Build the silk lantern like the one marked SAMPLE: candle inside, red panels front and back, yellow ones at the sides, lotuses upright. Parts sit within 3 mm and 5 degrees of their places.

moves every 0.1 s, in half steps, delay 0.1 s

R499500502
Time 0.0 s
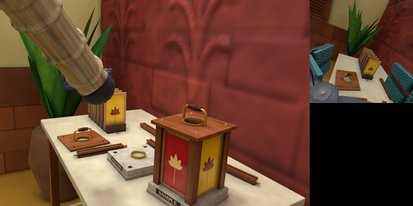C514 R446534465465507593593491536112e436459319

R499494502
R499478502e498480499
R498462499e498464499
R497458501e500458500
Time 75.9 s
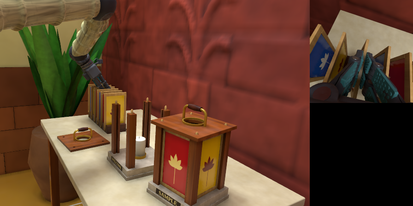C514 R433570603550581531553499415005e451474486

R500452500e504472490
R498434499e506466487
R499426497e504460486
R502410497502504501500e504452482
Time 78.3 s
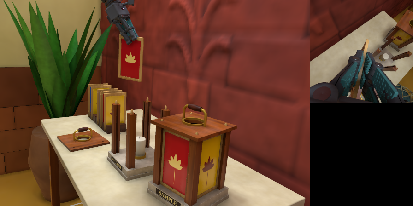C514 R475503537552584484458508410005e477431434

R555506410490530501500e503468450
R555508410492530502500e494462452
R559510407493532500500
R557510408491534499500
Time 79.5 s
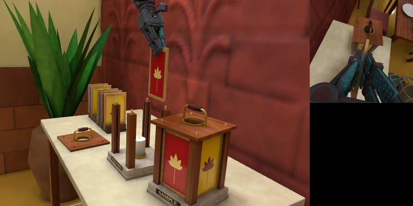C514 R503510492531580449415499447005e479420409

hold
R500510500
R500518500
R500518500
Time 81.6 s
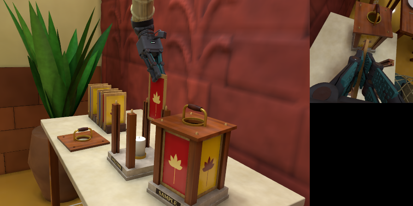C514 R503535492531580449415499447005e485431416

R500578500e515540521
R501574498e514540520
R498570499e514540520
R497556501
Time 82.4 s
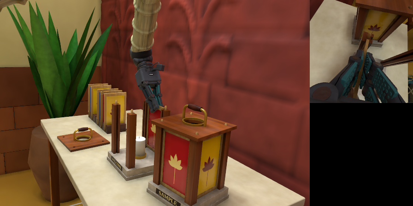C514 R502563492531580449415499447005e490445424

hold
hold
R500502500500500500520
hold
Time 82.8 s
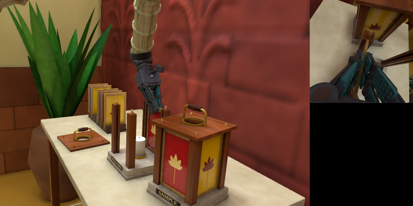C514 R502564492531580449415499447005e490446424

hold
hold
hold
hold
R494480510e498494499
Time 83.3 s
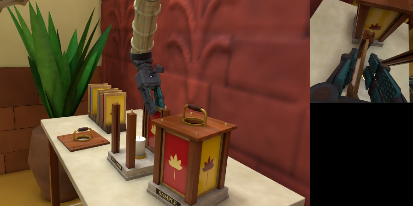C514 R502564492531580449415499447026e490446425

R486458522e491484504
R479436534e482472510
R472424542e474466515
R466420552499494502500e470462522
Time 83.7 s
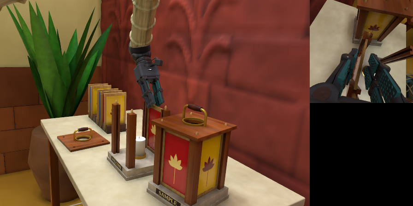C514 R500556496531580449415499447026e488443425

R463426557499486502500e470466526
R461440563502478501500e469472531
R456460567501470503503e470482533
R460482562501466503500e476492535
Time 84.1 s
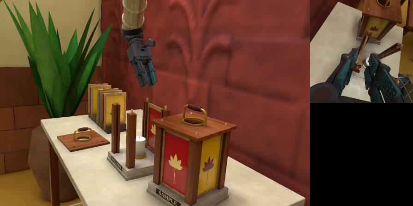C514 R492540509535581453421499439026e482435431

R464498558499464502500e480498532
R466508552500464500500e483502532
R466514552500464500500e486506531
R467518550500464500500e486506531
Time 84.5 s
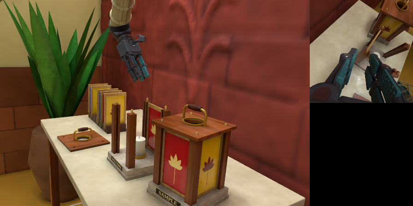C514 R484538522545581463440497420029e477434438

R463522552500464500500e485508533
R462522554500464500500e484510534
R460520558501464498500e482510533
R458518561503464499500e481512535
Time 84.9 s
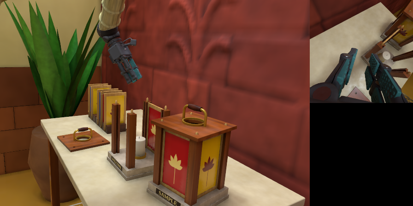C514 R476543533553581476463497407029e473436446

R456516564503464499500e481512535
R454514568503464499500e481512535
R453514569502464501500e482514533
R454514568502464501500e483516532
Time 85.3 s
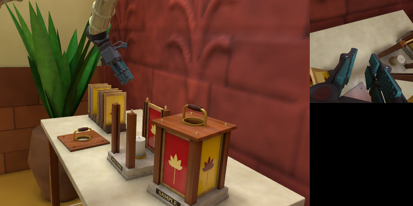C514 R466546548558581492490498401029e469439454

R455514566503464502500e485516528
R457516563503464502500e487516525
R459518559503462499500e488516523
R461522556501462498500e488518523
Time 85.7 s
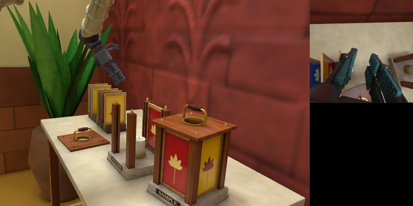C514 R456550562557582508517499401029e465443461

R462522554501464498500e491520523
R464520551503468499500e492520521
R469518547502472501500e492516516
R476512535502478501500e494514513
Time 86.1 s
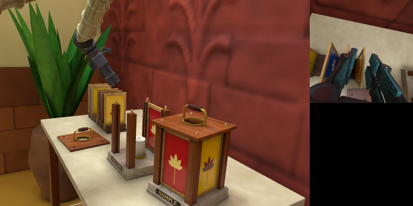C514 R448554574554581524542499409029e462447467

R484506523503486499500e498510508
R493502512502492501500
hold
R501498498500500500500
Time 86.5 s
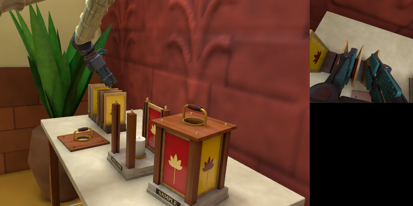C514 R444556580550581530553499415029e461449469

hold
R500502500
R503520502
R508540502
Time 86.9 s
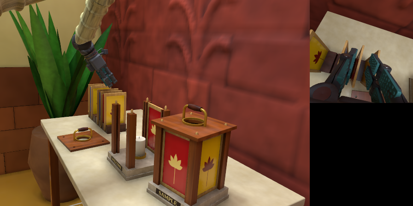C514 R444556580550581530553499415029e461449469

R509550505e503532514
R509550505e506536513
R508542502e503528511
R503528502e500518507
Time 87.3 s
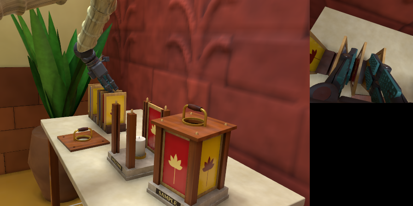C514 R446566581550581530553499415029e462455472

R500514500
R500504500
hold
R500500500500500500471
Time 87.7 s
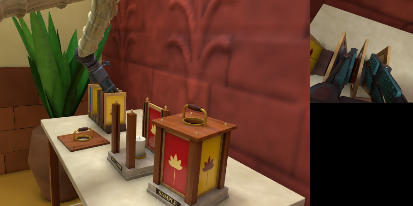C514 R446570581550581530553499415029e462458473

hold
hold
hold
hold
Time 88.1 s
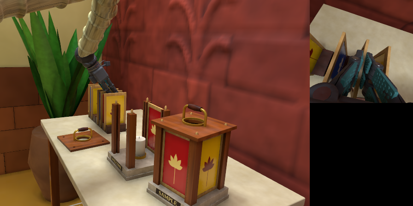C514 R446570581550581530553499415005e462458473

hold
R500476500
R500450500e502472485
R498432499e502464482
R497424498502502501500e498458480
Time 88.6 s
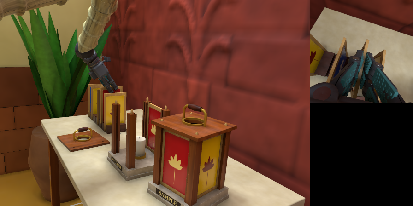C514 R446563581550581530553499415005e462455471

R495410497505510503500e497450475
R491398492509516505500e496446472
R489394484510522506500e497444467
R490398475512528507500e498446466
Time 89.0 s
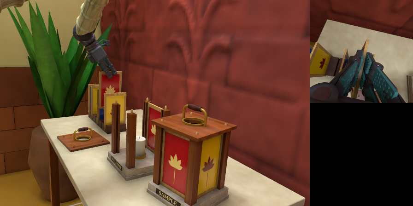C514 R445543580550581530545505411005e461444466

R494406464512532507500e497446463
R498414454509534508500e498448461
R502424443505536508500e500452458
R509434433503538507500e501454456
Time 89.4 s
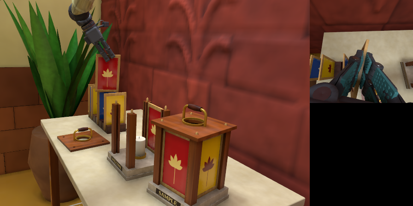C514 R444523571552582525522515404005e461432457

R516444421501538506500e507458450
R521452412497538505500e511462448
R528462405495538504500e513466445
R533470401493538503500e514468443
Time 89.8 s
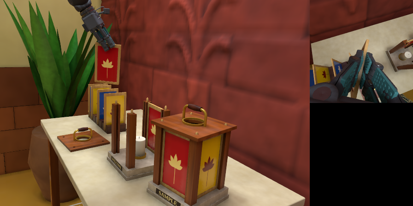C514 R447511553554584510494516401005e463422446

R534478399491536504500e515474441
R535484397489534503500e517478442
R538488396489534503500e517480442
R538490396489536503500e517482442
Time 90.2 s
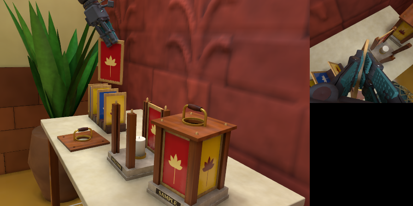C514 R455506531552585492469510405005e466416432

R538494396490536501500e517488442
R539498398490534501500e518490441
R539502398490534501500e518492441
R539504395488536500500e515492441
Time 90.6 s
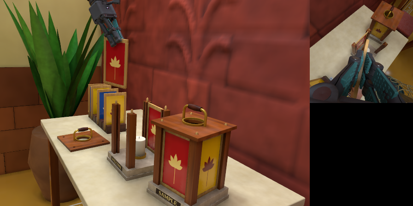C514 R463505509547584474446504416005e470413419

R538506396489538498500e514494443
R535508402491538499500e516498444
R532512409494536499500e514500447
R529516419495534497500e512502453
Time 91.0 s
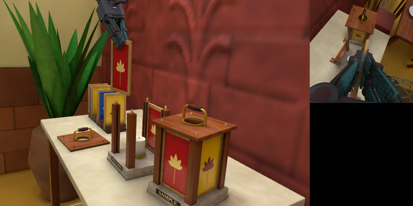C514 R471506487538582458425500434005e474412405

R521520440496526500500e513506468
R510520464497516501500e512510481
R505514484497508501500
hold
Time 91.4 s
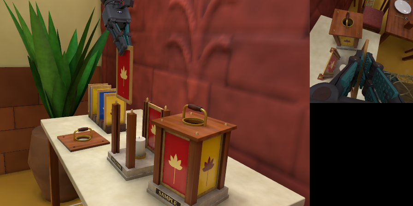C514 R475510475531581450415500447005e476413397

hold
hold
R500510500
R501518498
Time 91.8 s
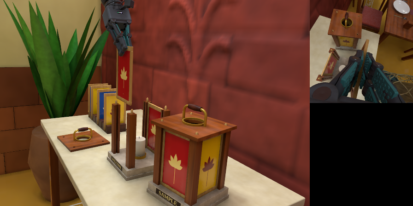C514 R475510475531581449415499447005e477413397

R502518501500502500500
R502516501
R500514500
R498512499
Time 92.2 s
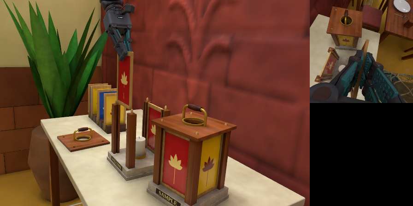C514 R475514475530581449415499448005e477414398

R498512499
R500512500
R499514502
R499512502e508510502
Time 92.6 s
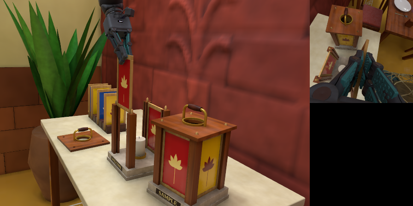C514 R475517475530581449415499448005e478415399

R500508500
hold
hold
hold
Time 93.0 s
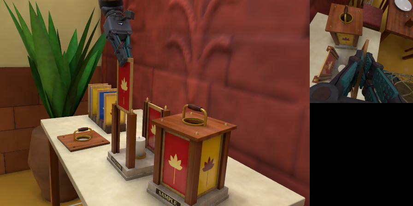C514 R475519475530581449415499448005e479417400

hold
hold
R498518499
R498540499
R500560500e516526524
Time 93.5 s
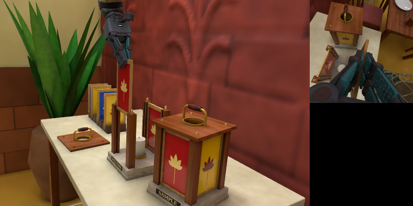C514 R475521475530581449415499448005e479417400

R500572500e521536527
R500578500e522538530
R499578502e521538531
R500576500e519540530
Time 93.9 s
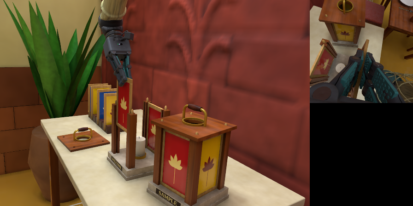C514 R475537475530580449415499448005e483424406

R498578499e518542528
R498576499e517542529
R500570500e515540528
R500556500e511534523
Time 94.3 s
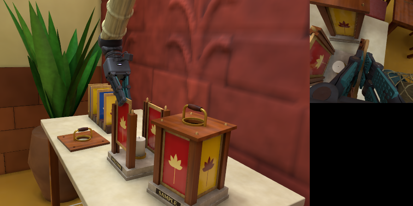C514 R475554475530580449415499448005e487433413

R498544499e508526517
R500530500e506518513
R500520500e503512511
Re500506507
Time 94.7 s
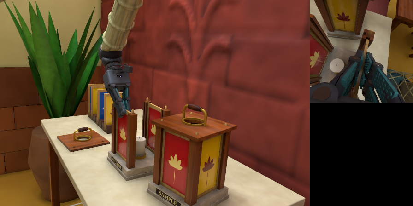C514 R475563475530581449415499448005e490439417

R498504499
hold
hold
R500504500500500500520
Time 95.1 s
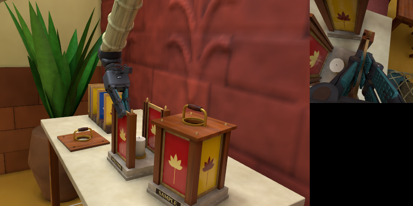C514 R475563475530581449415499448005e490439418

hold
hold
hold
hold
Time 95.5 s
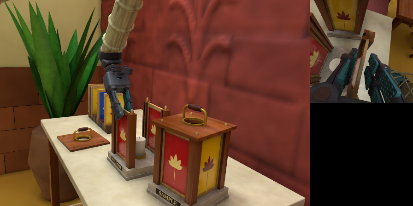C514 R475564475530581449415499448026e490440418

hold
hold
hold
R494480510
R486458522
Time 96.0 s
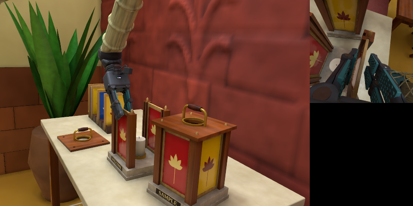C514 R475564475530581449415499448026e490440418

R478436536e480470509
R474424543498498499500e477468511
R473420552499492502500e471464517
R471424559501488503500e468466522
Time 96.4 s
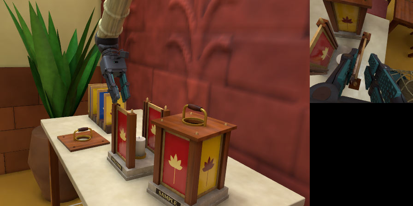C514 R470549483531581450415500447026e485433419

R474440566501478503500e469474531
R476460570499470502503e475486536
R482480567499466502500e481498538
R488496561501464503500e486504534
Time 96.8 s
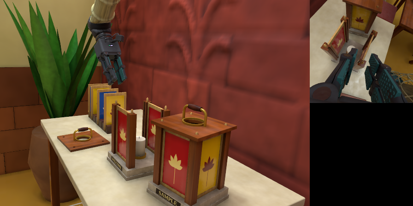C514 R464537498538581456427498432029e479427426

R492508556502464501500e489508533
R490514555500464500500e488510535
R490520555500464500500e490514536
R490522558500462500500e491514534
